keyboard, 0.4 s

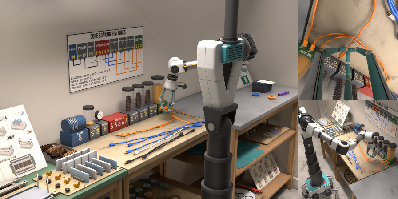R 101 723 2364, -15 98 9, -51 0 -86, 5, tips 0 -16 200, 4 2 200, -6 3 201. Base. Camera 1634, 0 26 96, 100 0 0

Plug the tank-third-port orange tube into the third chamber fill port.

> a19 f22 w37 e4 z4 thumb 0 18 -7 index -20 -12 -11 middle 20 -11 -11
